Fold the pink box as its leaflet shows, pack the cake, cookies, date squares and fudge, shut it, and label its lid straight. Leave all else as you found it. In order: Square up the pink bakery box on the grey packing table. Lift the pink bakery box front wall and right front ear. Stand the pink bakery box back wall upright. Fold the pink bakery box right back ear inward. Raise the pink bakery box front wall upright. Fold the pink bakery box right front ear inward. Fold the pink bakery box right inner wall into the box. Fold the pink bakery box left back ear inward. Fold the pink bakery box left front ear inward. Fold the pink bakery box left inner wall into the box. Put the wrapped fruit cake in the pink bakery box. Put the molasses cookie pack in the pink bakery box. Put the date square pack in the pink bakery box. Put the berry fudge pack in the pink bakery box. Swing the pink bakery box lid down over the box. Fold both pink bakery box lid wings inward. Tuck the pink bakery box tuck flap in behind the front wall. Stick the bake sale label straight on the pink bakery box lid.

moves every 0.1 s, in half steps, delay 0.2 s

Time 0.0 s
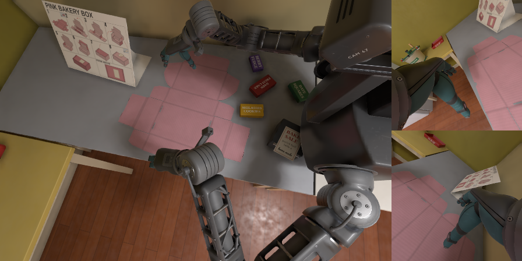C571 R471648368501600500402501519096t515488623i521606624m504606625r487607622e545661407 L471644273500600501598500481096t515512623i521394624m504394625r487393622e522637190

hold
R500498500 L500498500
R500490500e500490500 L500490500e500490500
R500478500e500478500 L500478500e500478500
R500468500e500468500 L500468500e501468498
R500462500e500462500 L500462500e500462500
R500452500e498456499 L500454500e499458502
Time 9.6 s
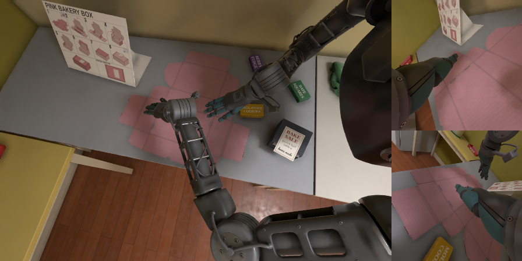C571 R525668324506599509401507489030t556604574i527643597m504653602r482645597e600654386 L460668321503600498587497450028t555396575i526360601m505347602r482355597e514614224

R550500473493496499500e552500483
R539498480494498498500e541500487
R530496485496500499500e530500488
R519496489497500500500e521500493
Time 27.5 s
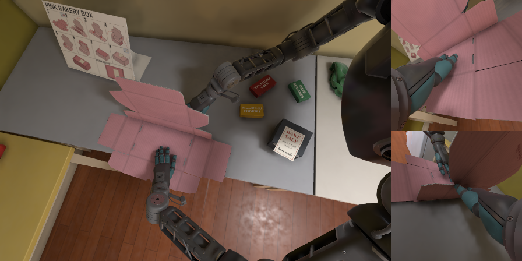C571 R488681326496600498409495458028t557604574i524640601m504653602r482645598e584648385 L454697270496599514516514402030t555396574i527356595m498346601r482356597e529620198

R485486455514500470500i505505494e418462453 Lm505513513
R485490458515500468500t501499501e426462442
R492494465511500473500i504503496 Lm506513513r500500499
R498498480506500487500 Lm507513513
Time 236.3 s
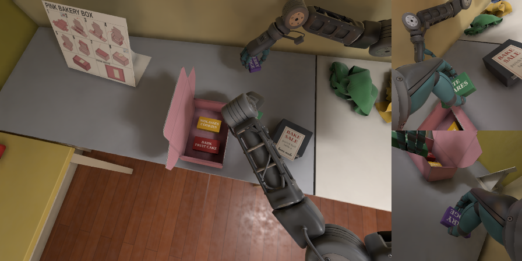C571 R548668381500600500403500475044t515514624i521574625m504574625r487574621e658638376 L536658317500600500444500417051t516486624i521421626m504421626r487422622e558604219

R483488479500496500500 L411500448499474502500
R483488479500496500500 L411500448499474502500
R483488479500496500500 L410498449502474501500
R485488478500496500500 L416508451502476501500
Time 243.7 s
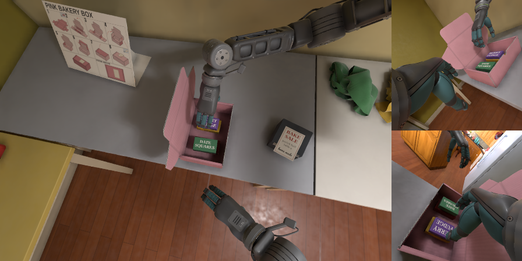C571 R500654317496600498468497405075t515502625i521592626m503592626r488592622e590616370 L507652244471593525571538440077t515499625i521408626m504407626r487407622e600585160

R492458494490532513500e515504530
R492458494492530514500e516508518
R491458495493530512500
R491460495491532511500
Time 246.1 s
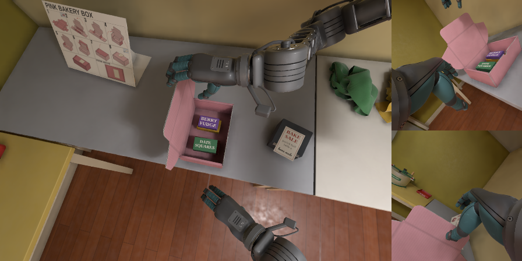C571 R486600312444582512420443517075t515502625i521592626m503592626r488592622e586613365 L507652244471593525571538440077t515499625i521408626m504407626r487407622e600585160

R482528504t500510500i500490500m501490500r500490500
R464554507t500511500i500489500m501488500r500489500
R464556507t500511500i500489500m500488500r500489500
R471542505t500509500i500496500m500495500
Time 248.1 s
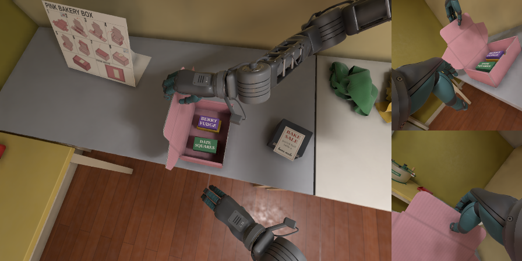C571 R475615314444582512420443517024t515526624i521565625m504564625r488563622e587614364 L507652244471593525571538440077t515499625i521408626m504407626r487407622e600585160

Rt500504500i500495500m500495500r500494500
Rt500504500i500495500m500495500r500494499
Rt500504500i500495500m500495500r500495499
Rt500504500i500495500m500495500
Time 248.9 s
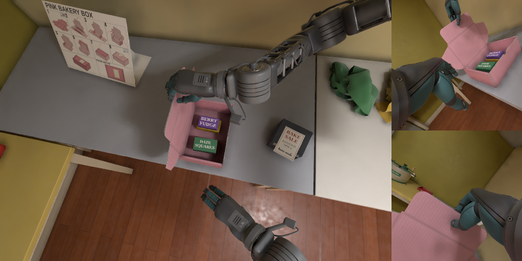C571 R475615314444582512420443517006t515532625i521555626m504552625r487553622e587614364 L507652244471593525571538440077t515499625i521408626m504407626r487407622e600585160

Rt502521494i499492496m500498498r501497499
Rt502518494i500494497m500497498r501498499
Ri500493497m500495498r500497499
hold
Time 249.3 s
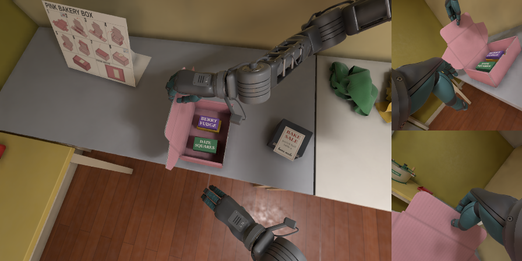C571 R475615314444582512420443517002t515535624i521552625m504552624r488553622e587614364 L507652244471593525571538440077t515499625i521408626m504407626r487407622e600585160

Ri499493498
Rt501516495
hold
R499498502
hold
R499498502
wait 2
R500508500504500518500
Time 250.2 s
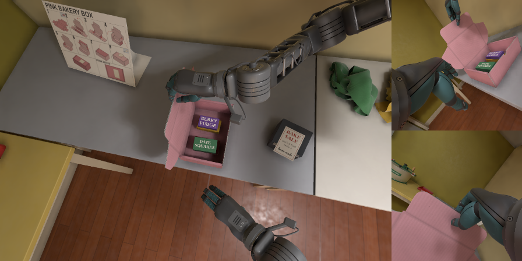C571 R475615314444582512419443517001t515535624i521552625m504551625r487553622e587614364 L507652244471593525571538440077t515499625i521408626m504407626r487407622e600585160

R500518500507500533500
R504526498507500536500
R503534500507500536500
R501544498507500536500i500490496r501495498e518518506
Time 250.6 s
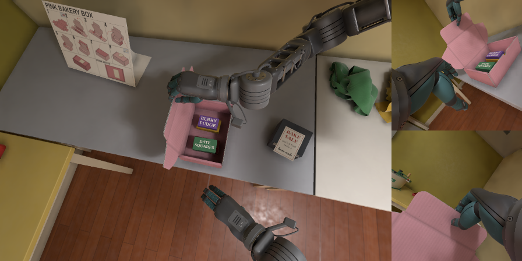C571 R475616314432572514429431515002t515536624i521554625m504551625r487553622e589616366 L507652244471593525571538440077t515499625i521408626m504407626r487407622e600585160

R501554498509500537500t502513495i500488495m501494497e513512500
R500556500509500537500e508508493
R498558499508500535500i499491497m501492496r501494497
R498558499507500533500
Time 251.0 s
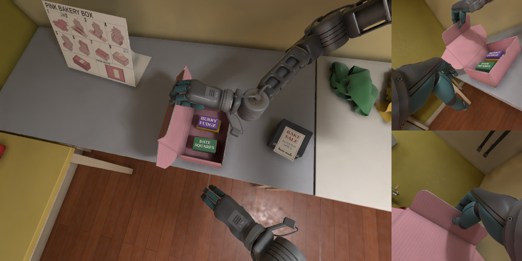C571 R474622314413546519455411510000t515540623i522553625m504553625r487554622e593620366 L507652244471593525571538440077t515499625i521408626m504407626r487407622e600585160

R498554499507500533500
R497552498505500532500
R497546498505500529500
R497528498504498518500
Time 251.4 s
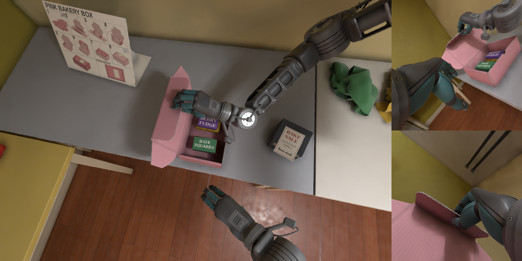C571 R473630315405525521476403505000t515539623i521552625m504552625r487552621e592620362 L507652244471593525571538440077t515499625i521408626m504407626r487407622e600585160

R500512497
Ri499494498r501498499
hold
Rt502510497i499496498m500495498r500499500 Lt500496500i500504500m500505500r500505500
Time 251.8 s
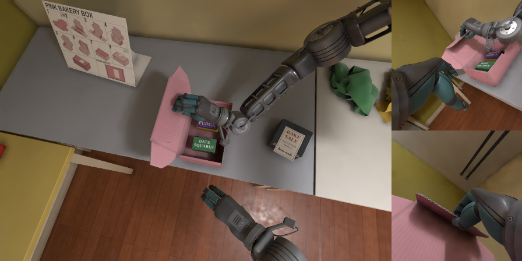C571 R473634315403513520487401503000t515538623i521551625m504552625r487551621e589617354 L507652244471593525571538440077t515499625i521408626m504407626r487407622e600585160

Rt501503499i500498499m500498499 Lt500490500i500510500m500512500r500512500
Rt500499500i501501500m500501500r499501500
Rt500497500i501503500m500503500r500503500 Lt500490500i500510500m500505500r500505500
Rt500495500i500505500m500505500r500504500 Lt500498500i500504500m500504500r500504500
Rt500483500i500518500m500517500r498522501 Lt500498500i500503500
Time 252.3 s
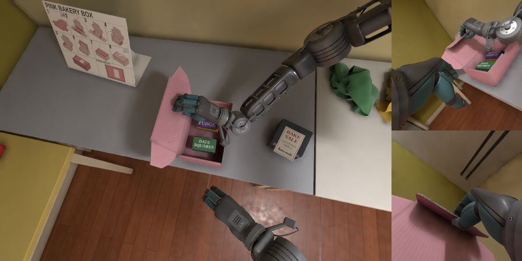C571 R473634315403513520487401503001t514537624i521552625m504552625r487552621e589617355 L507652244471593525571538440060t515491625i521416626m504417626r487417622e600585160

Rt501480501i500526500m501525500r499525500 Lt500502500m500501500
Ri499525499m501523499r501524499 Lt500496499i500504499m500501499
Ri499521497m500520497r502512499 Lt500497500i500501500
Rt500496500i499510498m499506499r501503500 Li500502499m500502499
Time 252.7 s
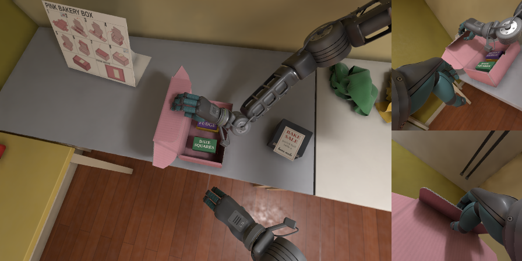C571 R473634314403513520487401503031t514523624i521570625m504569625r486570622e589618354 L507652244471593525571538440053t515488625i521420626m504420626r487421622e600585160

Rt500497500m499498501r500498501 Li500499500m500501500
Ri500498501m500493502
Rt500506500i500496502m500502501r500499500
Rt500511499i500493502m500503500
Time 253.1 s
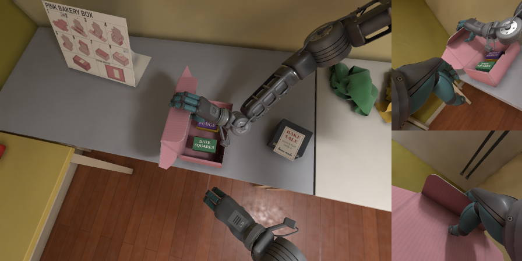C571 R473634314403514520486401503055t515516624i520588623m504584624r487581621e589618354 L507652244471593525571538440048t515485625i521423625m504421625r487421622e600585160

Ri500493501
hold
Rt500504499i501496500m500499500r500499500
Rt500504499i500496500m500498500
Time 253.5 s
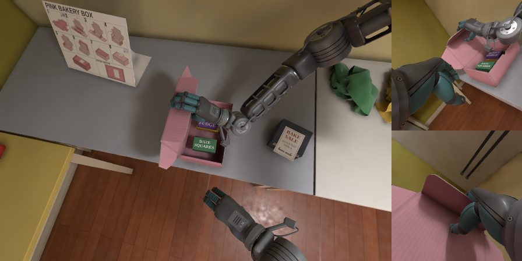C571 R473635314403514520486401503043t515525624i520582625m504584625r487580621e589618354 L507652244471593525571538440049t515485625i521422625m504422625r487421622e600585160

Rt500489501i501498500m500495500r500500501
Rr500501500
hold
Rt500494501i500500501
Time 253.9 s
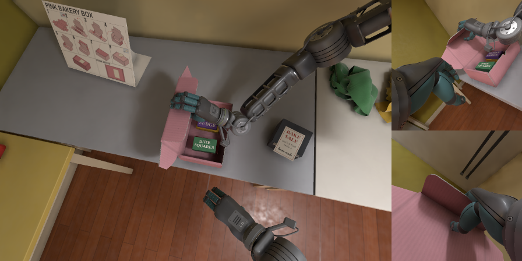C571 R473635314403514520486401503039t515526623i521578625m504582625r487579622e589618354 L507652244471593525571538440049t515485625i521422625m504422625r487421622e600585160

R502500501t500496501 L498500499501498498500
R515498497t500496500r500499500e504504518 L489496501509494495500
R531498494501500498500 L480492502520490491500
R536496493500500497500t500499500 L475490503526486487500
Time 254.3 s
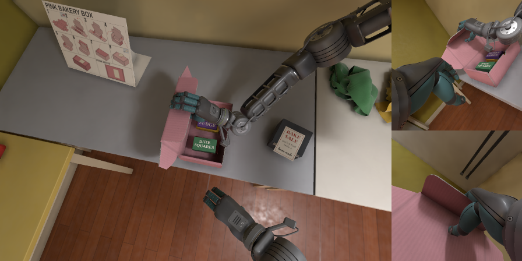C571 R473634314403514520486401503049t515516625i521579626m504579625r487580621e590618355 L507652244472593525571538441049t515485625i521422625m504422625r487421622e600585160

R539496493t500501500 L474492500525486484500e481494505
R539496493t500502500 L475492503526486487500e481492505
R537494491500500500500 L473492502526486487500e481492505
R537496491i499499499 L476494501526486487500
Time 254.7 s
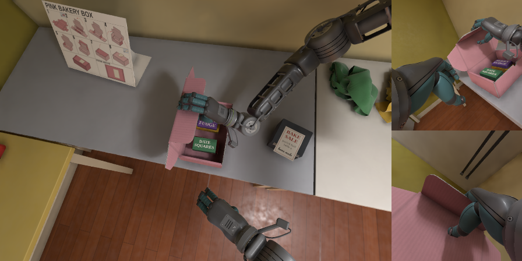C571 R480634313403516521485401503051t515513625i521579626m504579625r487579621e593621361 L502650245478590538580539454049t515485625i521422625m504422625r487421622e597585161

R537496491498500499500 L476492501526486487500
R536496493i500500499 L479494501523488487500
R531494494 L479494501519490489500e491510508
R524498501501502498500 L478494503521490489500
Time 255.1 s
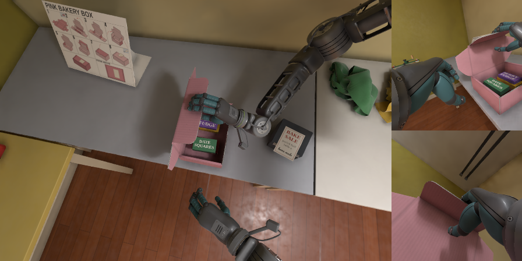C571 R490633311404517520484401504049t515515624i521578625m504579625r487579621e598625366 L497648247482582554588538472049t515485625i521422625m504422625r487421622e592583163

R522498515501504498500 L476496504527486485500
R519498525500504500500 L475494503530484485500
R516500528500506500500i500500501 L472490503530484485500
R516500528500506500500 L472494503528484484500
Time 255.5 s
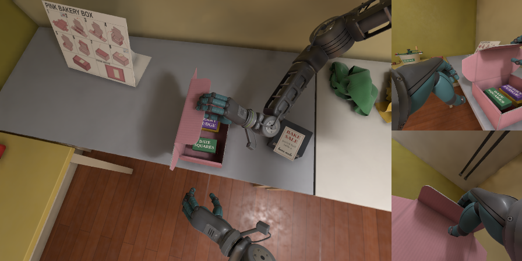C571 R495632312404517522483402504050t515515624i521579625m504579625r487579621e602626370 L491646248484573566594533487049t515485625i521422625m504422625r487421622e593592166

R516498528500506500500 L472492503530484485500
R516498528499506502500 L473492505530484485500
R516500528499506502500 L473494505529484482500
R515500527500506500500 L471492505530484485500
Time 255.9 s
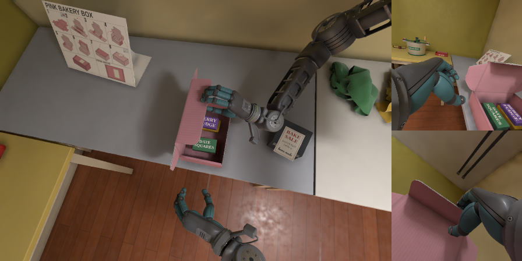C571 R499631319405517526483402504050t515515624i521579626m504579625r487579621e605627374 L485644249483558579597522505049t515485625i521422625m504422625r487421622e592598169

R515498530500506500500 L472494506530484485500
R518498529500506500500 L475496506528484484500
R517498526500506500500 L472490503530484485500
R515498527500506500500 L473492505530484485500
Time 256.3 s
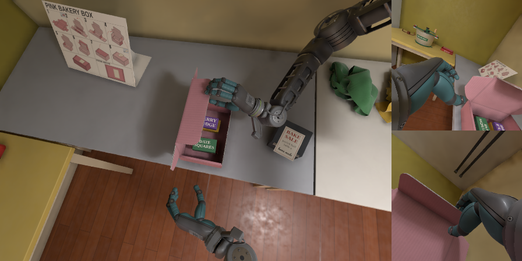C571 R502631324406517530483402505050t515515624i521579626m504579625r487579621e607628377 L480642250480544588598509518049t515485625i521422625m504422625r487421622e591602172

R516500528500506500500 L475496506528482484500
R516500528500506500500 L472492506528482484500
R516500528500506500500i500499499e509496520 L473492505530484485500
R513498523 L481496505524488489500
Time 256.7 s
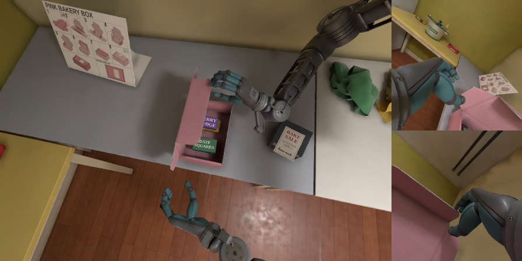C571 R505631330408517534484402506050t515515624i521580626m504579625r487579621e611628382 L474640251473527593595492530049t515485625i521422625m504422625r487421622e588604175

R506498512500502500500 L489498504512494494500
R502500501 L496498499502498497500
hold
hold
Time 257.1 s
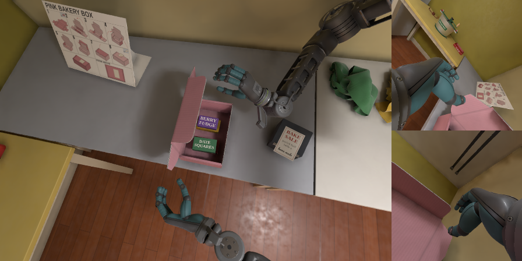C571 R508631335409518537483402506049t515515624i521578625m504579625r487579621e612627385 L469638252467513593591479535049t515485625i521422625m504422625r487421622e586605178

hold
hold
L500500500
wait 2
R500502500
R496504502498502499500
R492506507495502493500
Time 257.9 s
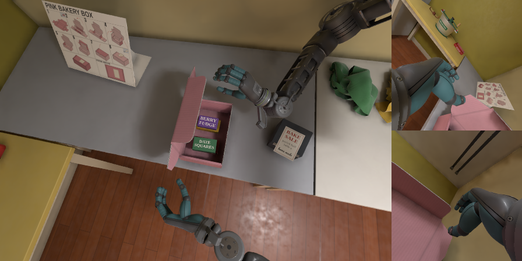C571 R508631335409518537484402506049t515515624i521579625m504579625r487579621e612628385 L469638252467514593591478536049t515485625i521422625m504422625r487421622e586604178

R486510512491502488500
R481516518490504484500
R475520521486506479500
R473526522483504474500
